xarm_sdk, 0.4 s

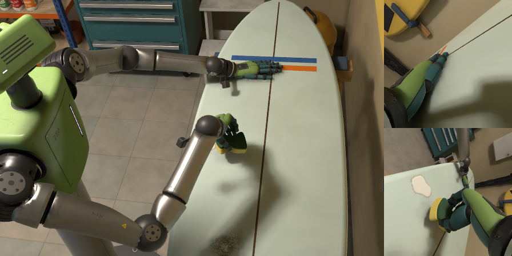R 530 188 960, 39 9 -92, -22 97 0, 33, tips 17 17 126, 21 66 126, 4 64 126, -13 59 122, -28 58 109. L 637 592 832, 44 11 -89, -86 -22 -45, 30, tips 55 -104 74, 27 -144 96, 5 -154 101, -17 -145 98, -40 -123 86. Camera 625 -769 2075, -14 66 -73, 99 10 -10
right.set_servo_cartesian([529.6, 187.7, 959.6, -179.9, 23.5, -167.0])
right.set_gripper_position(295)
right.move_thumb(16.7, 16.8, 125.6)
right.move_index(21.1, 66.0, 126.2)
right.move_middle(3.9, 64.3, 126.0)
right.move_ring(-13.3, 59.5, 122.1)
right.move_little(-27.7, 58.4, 109.3)
left.set_servo_cartesian([636.7, 591.9, 831.7, -153.1, 0.1, -75.8])
left.set_gripper_position(264)
left.move_thumb(55.4, -104.0, 74.3)
left.move_index(26.6, -144.0, 96.0)
left.move_middle(4.5, -153.8, 101.5)
left.move_ring(-17.4, -145.2, 97.6)
left.move_little(-39.6, -122.8, 85.6)

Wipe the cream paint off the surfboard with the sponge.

right.set_servo_cartesian([459.2, 261.0, 957.9, -180.2, 23.3, -161.0])
right.set_gripper_position(160)
right.move_thumb(15.2, 27.6, 124.2)
right.move_index(20.8, 60.3, 124.9)
right.move_middle(4.1, 60.9, 124.6)
right.move_ring(-12.8, 56.9, 121.3)
left.set_servo_cartesian([634.2, 590.7, 819.7, -155.3, 0.3, -75.6])
left.set_gripper_position(242)
left.move_thumb(55.3, -103.2, 75.6)
left.move_index(26.7, -141.0, 99.0)
left.move_middle(4.5, -150.8, 104.8)
left.move_ring(-17.1, -142.4, 101.1)
left.move_little(-40.1, -123.5, 83.9)
